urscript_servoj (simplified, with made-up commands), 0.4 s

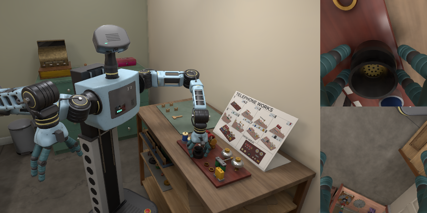R joints 61 125 -39 121 119 -104 -83, 250 -460 311, -1 1 -100, 0 100 1, 112, tips 19 -66 131, 19 66 131, -19 66 131, -19 -66 131. L joints 92 40 -110 100 -92 71 -86, 465 157 39, 0 0 -100, -83 -55 0, 56, tips 18 37 131, 19 -36 131, -19 -37 131, -19 36 131. Torso joints 693. Base. Camera 801 -739 735, -49 77 -41, 85 53 -1
right: servoj([1.0711, 2.1832, -0.6778, 2.1160, 2.0741, -1.8071, -1.4502])
right: rq_move(0)
right: set_thumb([0.019, -0.066, 0.131])
right: set_index([0.019, 0.066, 0.131])
right: set_middle([-0.019, 0.066, 0.131])
right: set_ring([-0.019, -0.066, 0.131])
left: servoj([1.6063, 0.7007, -1.9241, 1.7497, -1.6038, 1.2440, -1.5040])
left: rq_move(127)
left: set_thumb([0.018, 0.037, 0.131])
left: set_index([0.019, -0.036, 0.131])
left: set_middle([-0.019, -0.037, 0.131])
left: set_ring([-0.019, 0.036, 0.131])
set_torso([0.693])
set_base([0.000, 0.000, 0.0000])

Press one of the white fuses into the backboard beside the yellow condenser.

right: servoj([1.0761, 2.1814, -0.6800, 2.1168, 2.0725, -1.8098, -1.4488])
left: servoj([1.6838, 0.7259, -1.9131, 1.7896, -1.5450, 1.2952, -1.5077])
left: set_thumb([0.018, 0.037, 0.132])
left: set_middle([-0.019, -0.036, 0.131])
set_base([0.000, 0.000, 0.0001])
